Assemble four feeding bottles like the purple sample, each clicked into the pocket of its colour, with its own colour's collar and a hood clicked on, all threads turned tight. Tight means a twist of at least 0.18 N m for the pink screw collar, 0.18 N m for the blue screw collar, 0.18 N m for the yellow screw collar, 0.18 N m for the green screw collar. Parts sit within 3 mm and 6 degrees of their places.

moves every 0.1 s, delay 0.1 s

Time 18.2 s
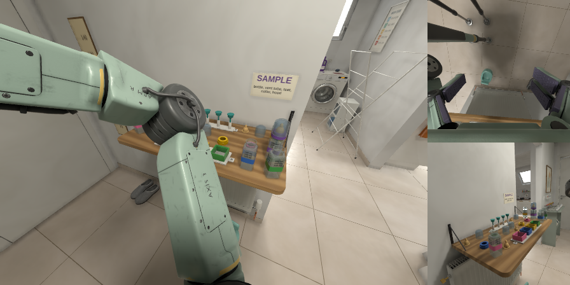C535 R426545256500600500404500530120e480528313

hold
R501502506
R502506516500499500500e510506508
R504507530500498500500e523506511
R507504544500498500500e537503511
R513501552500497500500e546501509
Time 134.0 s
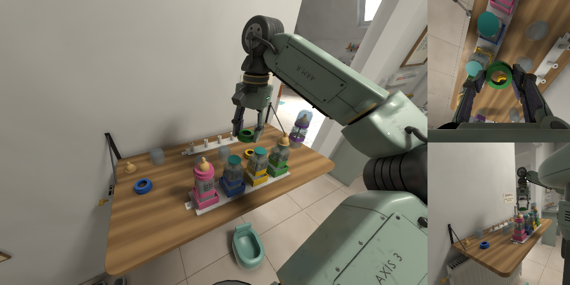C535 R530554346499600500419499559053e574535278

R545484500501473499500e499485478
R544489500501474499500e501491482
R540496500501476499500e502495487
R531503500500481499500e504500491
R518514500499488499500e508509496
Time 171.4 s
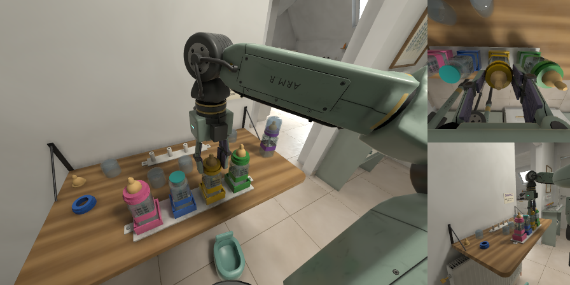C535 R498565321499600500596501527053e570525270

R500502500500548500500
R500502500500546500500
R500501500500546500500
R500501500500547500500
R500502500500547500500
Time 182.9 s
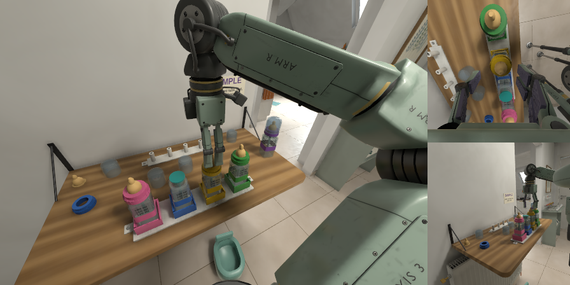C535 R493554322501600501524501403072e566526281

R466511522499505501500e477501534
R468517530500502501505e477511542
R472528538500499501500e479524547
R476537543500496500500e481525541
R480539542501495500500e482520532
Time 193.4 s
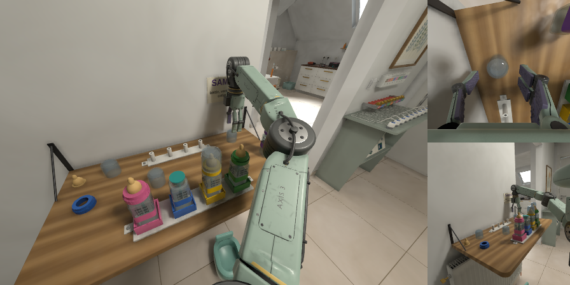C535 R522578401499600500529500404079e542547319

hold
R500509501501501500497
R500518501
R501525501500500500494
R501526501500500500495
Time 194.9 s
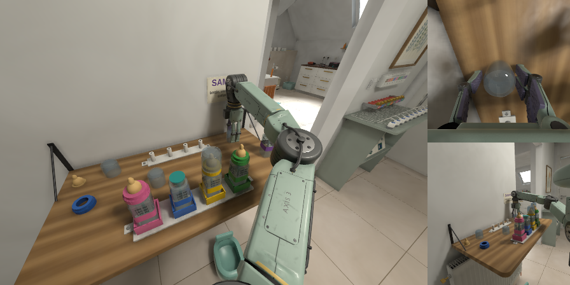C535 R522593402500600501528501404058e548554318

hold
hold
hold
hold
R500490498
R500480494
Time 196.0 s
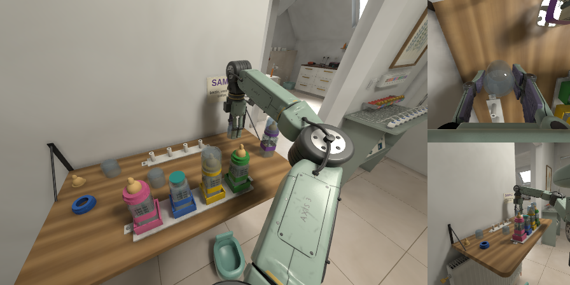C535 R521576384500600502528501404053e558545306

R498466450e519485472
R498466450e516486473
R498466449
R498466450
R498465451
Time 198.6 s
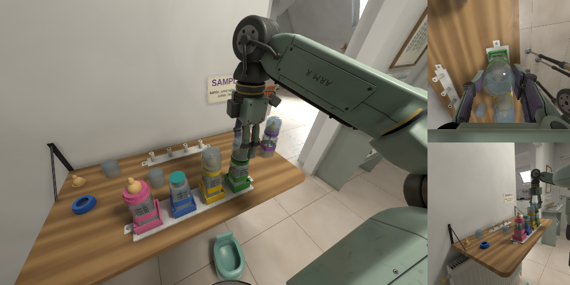C535 R519559331500600500528500404054e576534271

hold
R500502500500500500490
R500505500
R500506501
R500506501
R500507501
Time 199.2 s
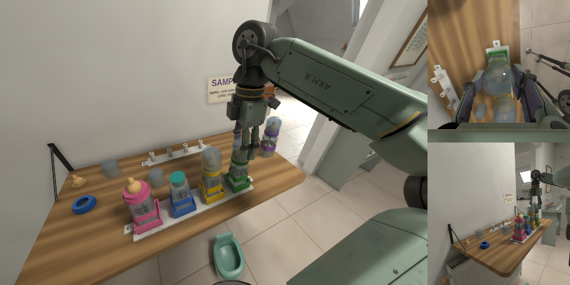C535 R519560331500600500528500404053e577535272

R500510502
R500512502
R500514502
hold
hold
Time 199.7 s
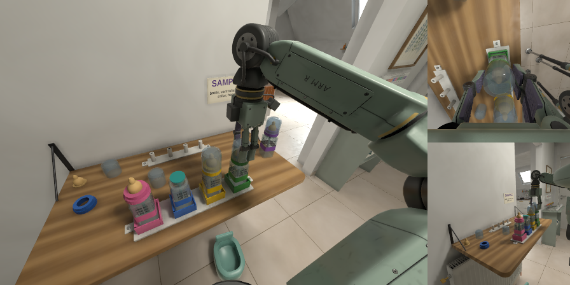C535 R519561331500600500528500404053e577535272

hold
R500510502
R500507501
R500505501
R500503500500500500519
R500502500
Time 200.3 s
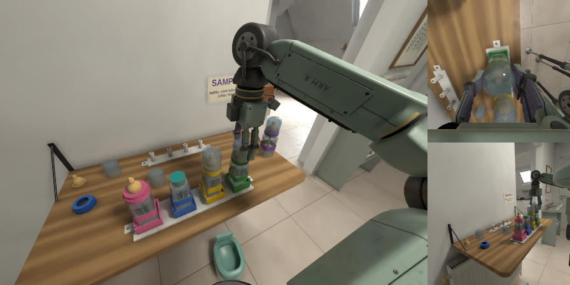C535 R519561331500600500528500404054e577535271

hold
hold
hold
hold
R500498500
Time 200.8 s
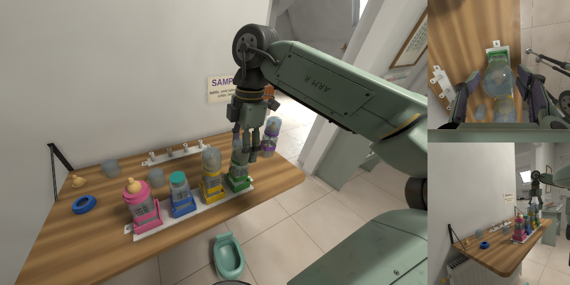C535 R519561331500600500528500404072e577535271

R500489500
R500478500e493492503
R499469501e490488505
R497466504e487485506
R493476512501500500500
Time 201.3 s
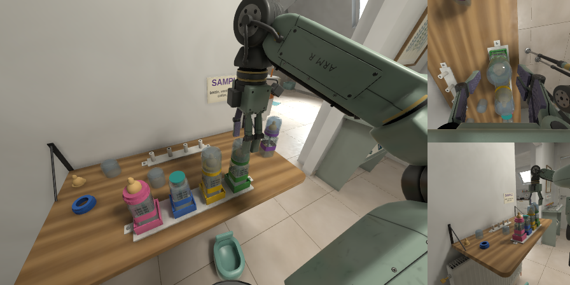C535 R519549332500600500528500404072e573530273

R489488523501500501500
R484496535501500501500
R481502543e478498534
R480509542e478502535
R483515537499500499500
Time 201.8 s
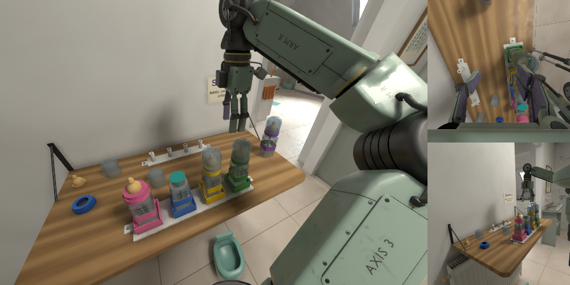C535 R510547350499600501528501404072e562527288

R488517527
R493515515
R497509507
hold
hold
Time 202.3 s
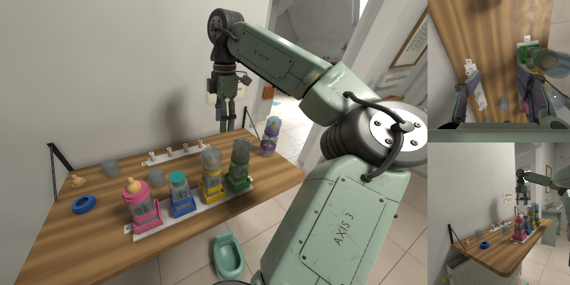C535 R507552358500600500528500404072e558529294

hold
hold
B497503500
B490508500
B483514500
B476519500
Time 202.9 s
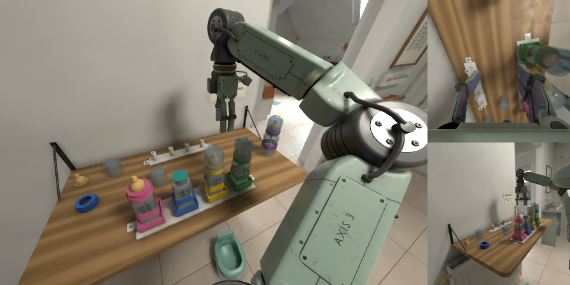C535 R507552358499600500528500404072e558529294

B471524500
B465528500
B460533500
B456536500
B453539500
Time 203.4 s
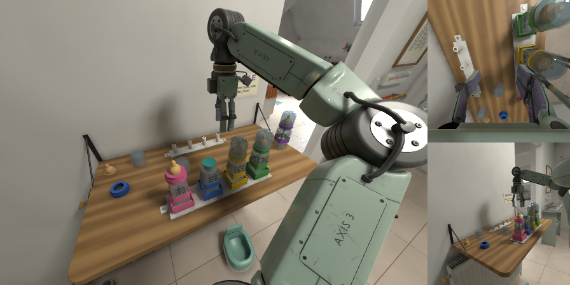C535 R507552358500600500528500404072e558529294

B451540500
B450541500
B449542500
B449541500
B451539500
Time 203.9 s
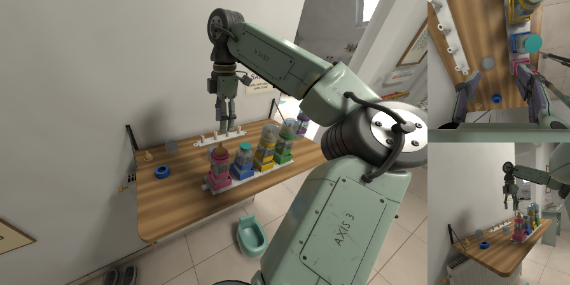C535 R507552358500600500528500404072e558529294

B454537500
B457536500
B461533500
B465529500
B471524500
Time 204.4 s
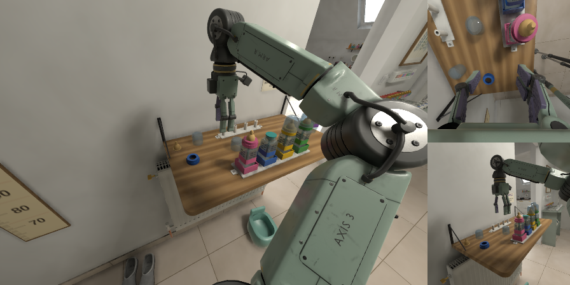C535 R507552358500600500528500404072e558529294

B477518500
R501501501500500500500 B483513500
B490508500
hold
hold
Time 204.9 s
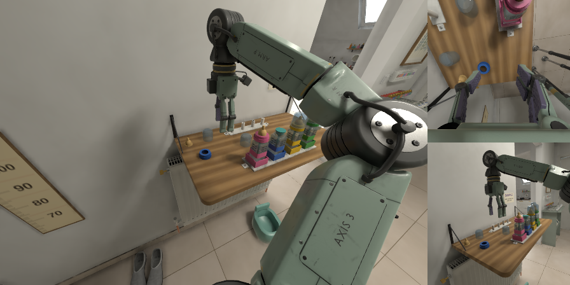C535 R507552358500600500528500404072e558529294

hold
hold
hold
hold
R495500505500499500500
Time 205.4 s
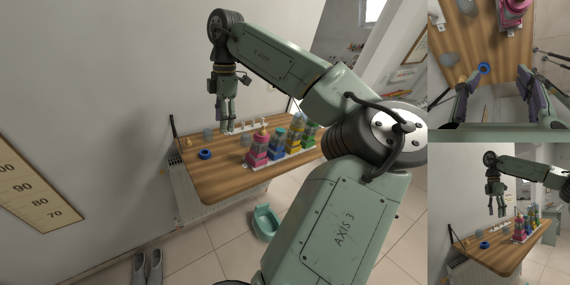C535 R506552358500600500528500404072e558529294

R488502510500498500496
R479512518500498500500
R471523525500497500489
R465529531500495500500
R460532535500494500488
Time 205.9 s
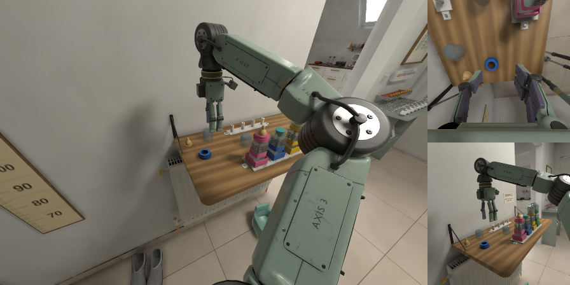C535 R494561369500600499534499406060e549532305

R458534537501495500500
R459534536501495500495
R461530534501495500500
R464527531501495501500
R473523523501496501500
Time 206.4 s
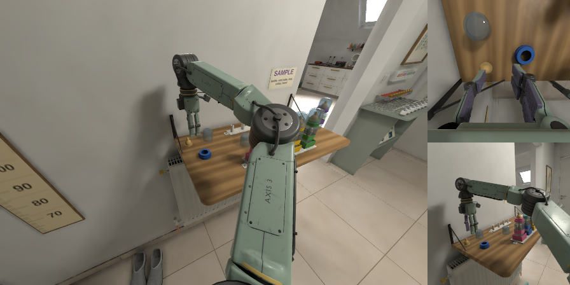C535 R473578388500600499543499410052e528541322

R485519514
R494510506
hold
R500500500
hold
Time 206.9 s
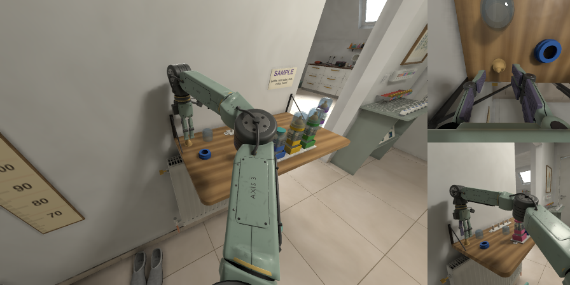C535 R468583392500600500544500410052e524544324

hold
hold
R500512501500499500496
R501523501501499500493
R501527501
R500521500
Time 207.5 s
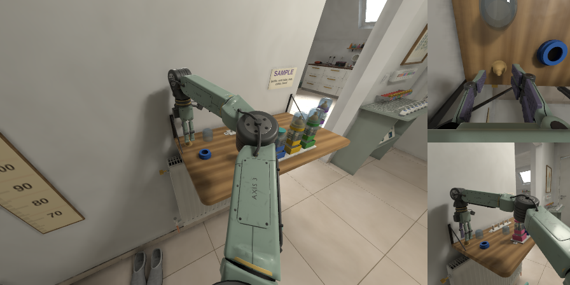C535 R469589392500600501545501411045e527547325

R500513500
R500506500
hold
hold
R500500500500500500476
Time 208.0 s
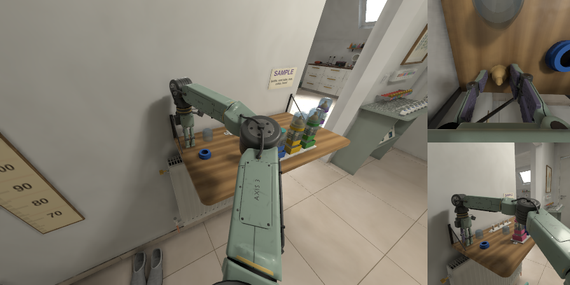C535 R468594392500600501545501411045e528549325

hold
hold
hold
hold
hold
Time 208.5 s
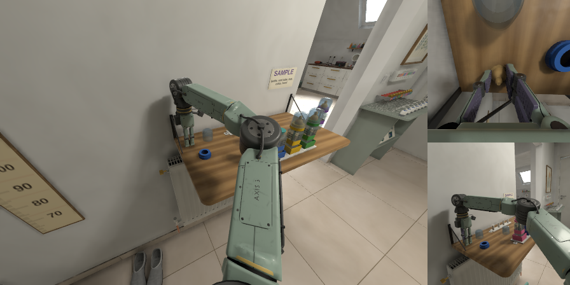C535 R469594392500600501545501411027e528549325

hold
hold
hold
hold
R502490500
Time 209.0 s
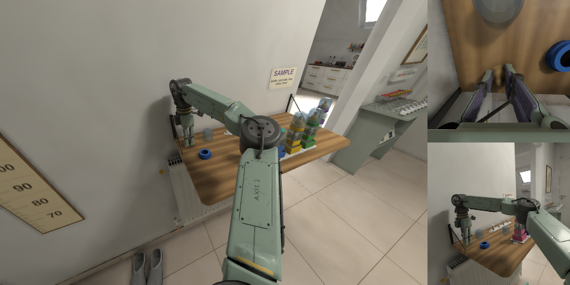C535 R469594392500600501545501411023e528549325

R507481499
R520479496
R534483493
R547483491e533494485
R555481490
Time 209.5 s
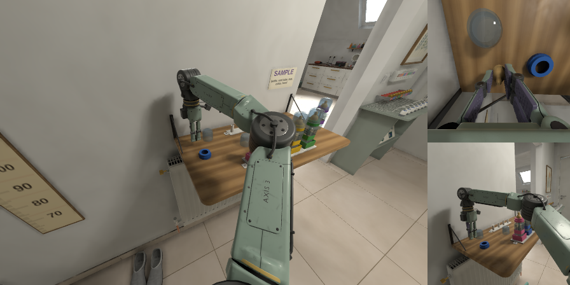C535 R483584389500600501545501411023e537544320

R558479490
R557477490
R557478489
R558478489
R559479490499501499500
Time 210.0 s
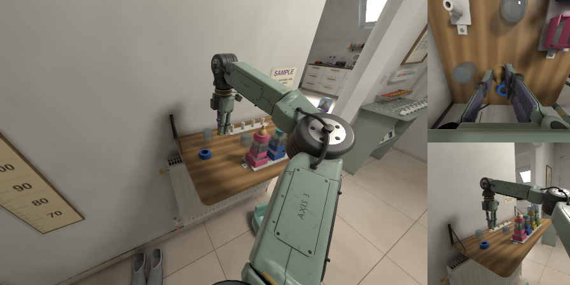C535 R515572383499600501545501411023e554540307

R558478490
R558478490
R558479489
R557480486
R555481484
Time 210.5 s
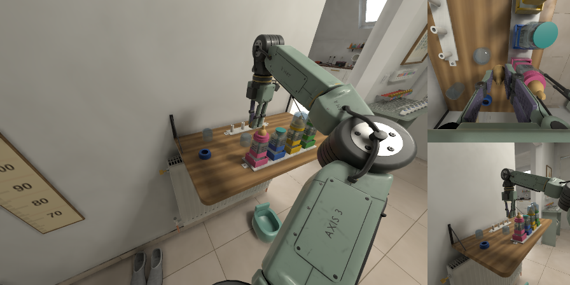C535 R547560377500600500544500410023e563536295

R547485483
R538491485
R525501489
R512508494500499500500
R504507498
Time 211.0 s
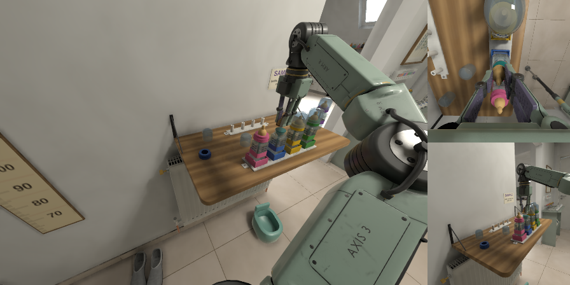C535 R564558370500600500545500411023e568535288

hold
hold
R500504500
R500508500
R500507500
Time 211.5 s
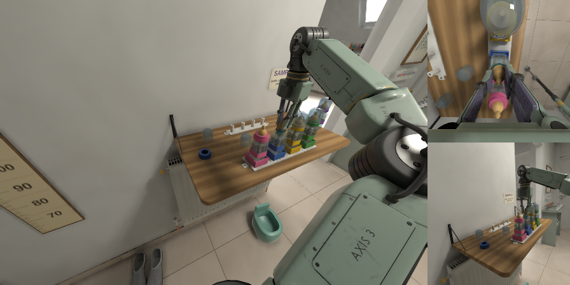C535 R565560370500600500545500411023e569537287

R500504500500500500517
hold
hold
hold
hold
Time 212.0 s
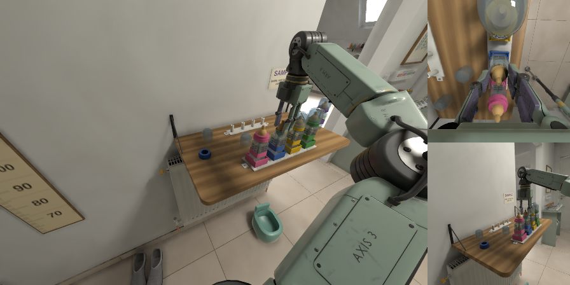C535 R565561370500600500545500411040e570537287

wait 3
R499489500
R499478500
R495472500501497500500
R490475500502493500500
R479483500502484499500
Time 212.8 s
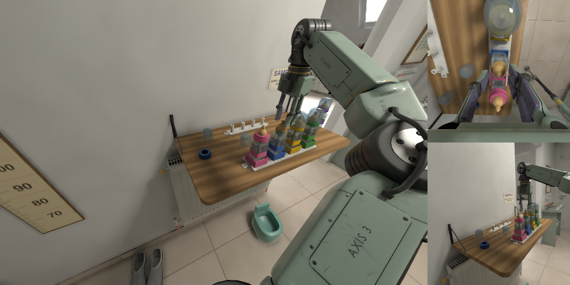C535 R563552370500600501548501412040e565532289

R468492502502476499508
R460501505500470499500e493498508
R458509508497469499515e488499514
R458516510497469500500
R457520509498468500512
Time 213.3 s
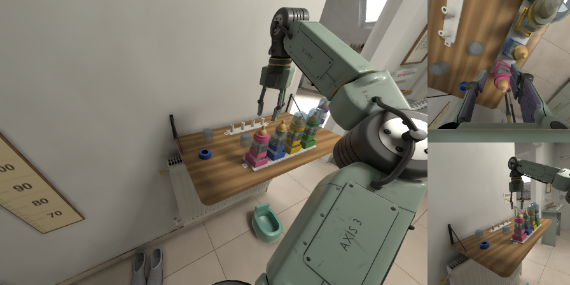C535 R544551372501600501584500445054e561532294

R458522505499469500500
R458522501500470500511
R458524498500470501500
R459526496500470501512
R460527496500470501500
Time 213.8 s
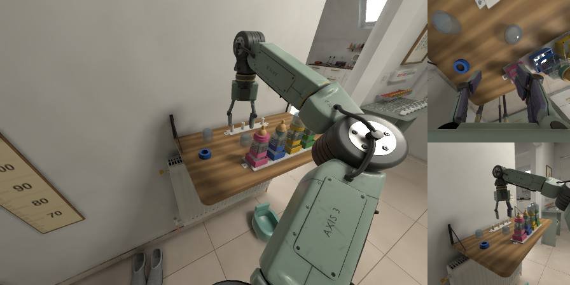C535 R521564374501600500600499502070e560539301

R461527496500471500506
R459528496500470500500
R460526496500471501500
R461524496499472501500
R467521496499476500500
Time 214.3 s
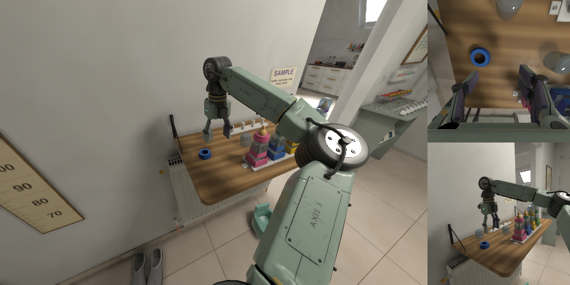C535 R499579371501600500584499555078e556547310

R477518497500483500500
R487515498500490501500
R495509499
R499503500
hold
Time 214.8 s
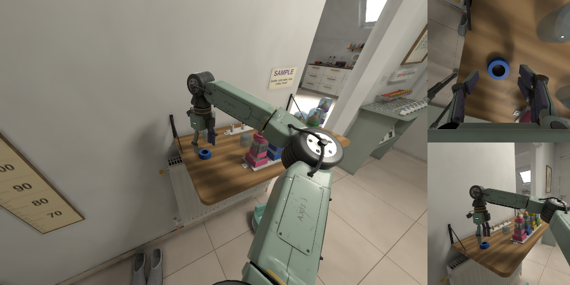C535 R490586370500600500569500573078e554551313

hold
hold
R500509500500500500495
R500518500501500500492
R500519500
R500515499
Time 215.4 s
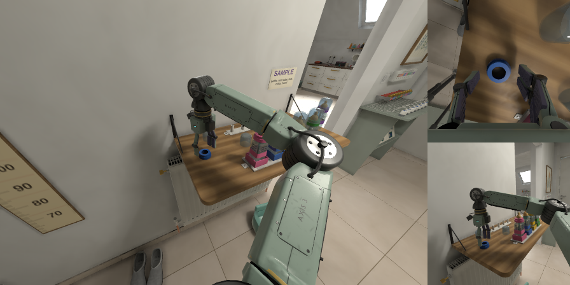C535 R490591370500600500569500573070e556554313

R500509500
R500505500
hold
hold
R500500500500500500481
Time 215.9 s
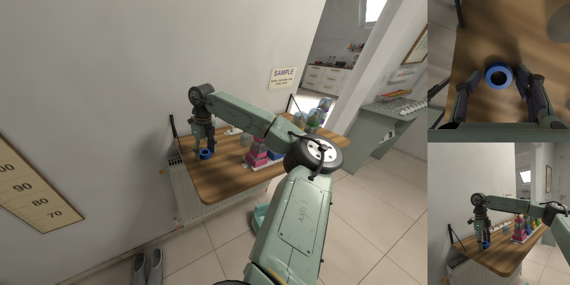C535 R490595370500600501569499573070e556555313

hold
hold
hold
hold
hold
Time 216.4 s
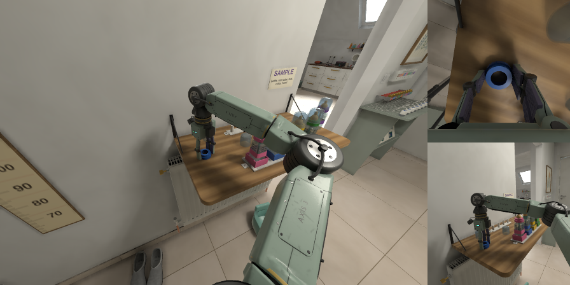C535 R490595370500600501569499573053e556555313

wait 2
R502490500500499500500
R505480500500496500500
R514476501500487500500
R524476504500479500500e506485489
R533475505499473500500e509485486
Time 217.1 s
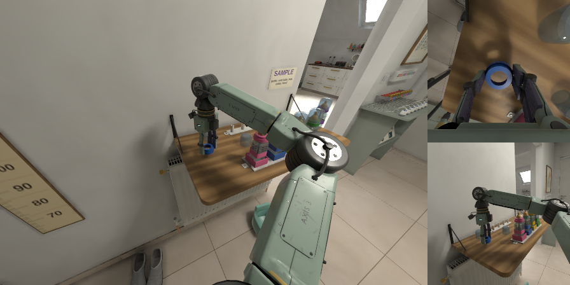C535 R496585371500600500554500584053e557550310

R536473504500469500500
R536473504500469500500
R536472504500469499500e505488489
R536470505500468499500e502482487
R536470504500468499500e501486491
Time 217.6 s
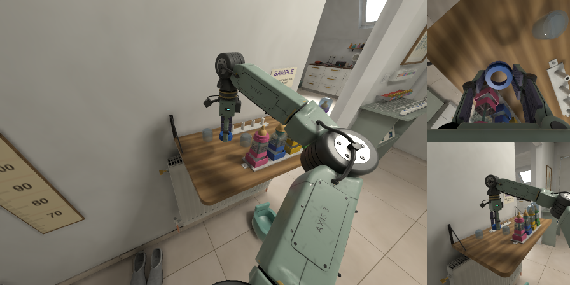C535 R516570373500600500498500600053e561544303

R536473504500468500500e501491494
R537475504500468500500e500486491
R539476502500468499500e498480487
R539476499500468499500e498478485
R540477496501468499500e500480483
